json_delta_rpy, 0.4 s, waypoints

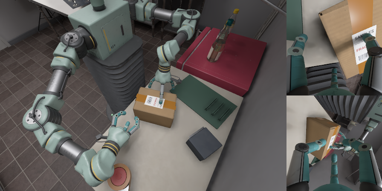R 438 -310 203, -30 86 -42, 4 45 89, 50, tips 0 -33 147, 29 17 146, -29 17 146. L 450 -52 129, 8 -21 -97, 49 -84 23, 142, tips 0 85 145, 71 -41 147, -71 -41 146. Base. Camera 661 -438 754, -37 41 -83, 79 61 -6

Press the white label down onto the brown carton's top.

{"right": {"position": {"x": 6.9, "y": -31.6, "z": 1.7}, "rotation": {"roll": 2.6, "pitch": -9.4, "yaw": -0.2}, "thumb": {"thumb_x": 0.0, "thumb_y": 0.3, "thumb_z": 0.0}, "index": {"index_x": -0.4, "index_y": -0.2, "index_z": 0.0}, "middle": {"middle_x": -0.2, "middle_y": 0.0, "middle_z": -0.1}}, "left": {"position": {"x": -4.7, "y": -2.8, "z": 14.6}, "rotation": {"roll": 1.1, "pitch": 0.6, "yaw": 0.7}, "thumb": {"thumb_x": 0.0, "thumb_y": -3.7, "thumb_z": 1.6}, "index": {"index_x": -0.1, "index_y": 0.0, "index_z": 0.1}, "middle": {"middle_x": -0.4, "middle_y": -0.1, "middle_z": -0.1}}, "base": {"forward": 0.3, "left": 0.2, "turn_left": 0.0}}
